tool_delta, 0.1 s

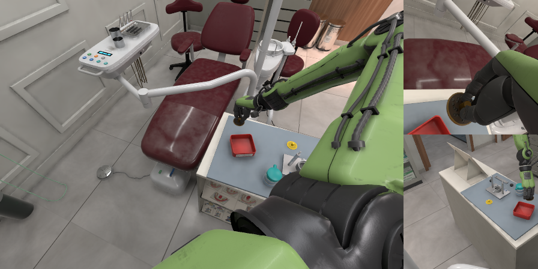R 167 576 502, 0 100 0, -54 0 84, 6, tips 15 37 125, 22 59 126, 4 57 125, -13 68 121. Base. Camera 775, 0 81 59, 100 0 0

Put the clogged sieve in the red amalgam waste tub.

R499495504500500501494t502506499i499492497m500500500r500500500 B500500500
